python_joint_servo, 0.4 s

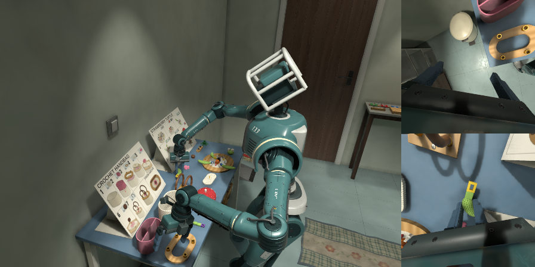R joints 77 41 -106 80 -98 64 -63, 505 -258 43, 2 -1 -100, 97 26 1, 23. L joints 31 79 -37 115 -116 80 -15, 426 417 188, 28 13 -95, -70 -65 -30, 110. Torso joints 420. Base. Camera 256 1146 1003, 8 -89 -45, -100 -10 2
right.servo_j([1.338, 0.723, -1.846, 1.400, -1.702, 1.116, -1.095])
right.gripper.move(0.023)
left.servo_j([0.547, 1.373, -0.641, 2.011, -2.025, 1.395, -0.263])
left.gripper.move(0.110)
torso.move(0.420)
base.move(0.000, 0.000, 0.000)

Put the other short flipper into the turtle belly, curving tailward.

right.servo_j([1.377, 1.015, -1.880, 1.778, -1.902, 1.105, -0.736])
right.gripper.move(0.000)
left.servo_j([0.547, 1.372, -0.641, 2.010, -2.025, 1.395, -0.264])
